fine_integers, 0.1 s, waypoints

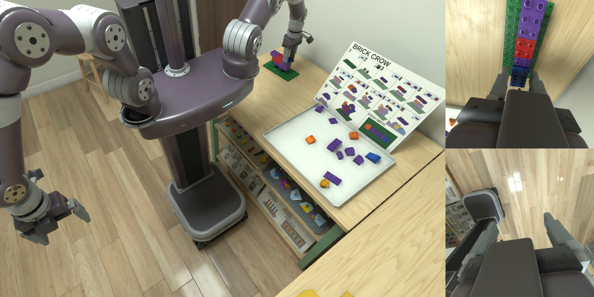R 237 -498 237, 0 0 -100, 0 -100 0, 94. L -135 656 96, 0 0 -100, -10 100 0, 43. Base. Camera 654 -273 866, -51 32 -80, 55 83 -2
23727,-49805,23666,-31415,-2,6,9400,-13498,65610,9572,1502,-31376,66,4288,0,0,0

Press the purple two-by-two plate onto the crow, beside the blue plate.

23794,-49839,23625,-31407,-2,16,9400,-13432,65612,9556,1623,-31355,48,4288,32,13,-9
